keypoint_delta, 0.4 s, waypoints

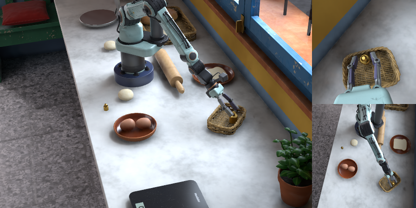R 234 1074 1573, 62 70 -36, -50 0 -87, 36. Camera 1137, -2 55 83, 100 4 0

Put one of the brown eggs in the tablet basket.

R410449486511500543504501495
